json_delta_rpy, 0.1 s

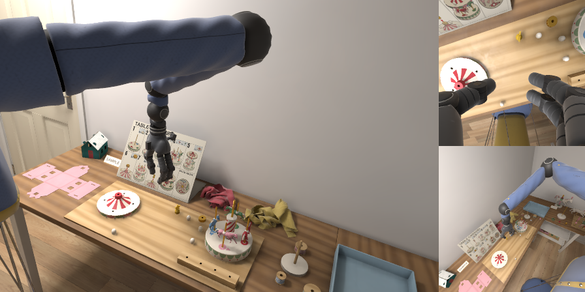R 664 -19 992, -1 -1 -100, -9 -100 1, 50, tips 0 -37 176, 15 36 178, -15 35 178. Base. Camera 17 -803 1645, 71 54 -45, 65 -76 10

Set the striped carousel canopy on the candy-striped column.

{"arm": {"position": {"x": -8.8, "y": 23.2, "z": -10.6}, "rotation": {"roll": 0.2, "pitch": 0.0, "yaw": 1.1}}}
